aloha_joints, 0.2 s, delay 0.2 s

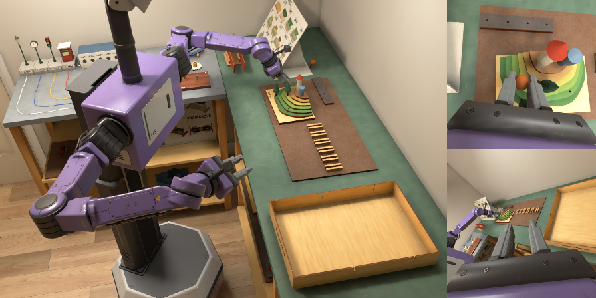R joints 130 81 62 109 141 59 -52, 504 -215 1215, 32 90 -30, 81 -42 -40, 30. L joints 111 120 65 115 47 67 4, 398 600 937, 51 21 -84, 36 -93 -1, 25. Torso joints 770. Base. Camera 832 -1015 2053, -32 67 -67, 92 38 -6
[1.933, 2.099, 1.131, 2.001, 0.823, 1.161, 0.065, 0.27, 2.276, 1.416, 1.080, 1.910, 2.466, 1.025, -0.904, 0.31, 0.770, 0.000, 0.000, 0.000]

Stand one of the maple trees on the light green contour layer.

[1.936, 2.097, 1.115, 1.996, 0.822, 1.146, 0.071, 0.21, 2.276, 1.415, 1.080, 1.910, 2.467, 1.025, -0.904, 0.31, 0.770, 0.000, 0.000, 0.000]
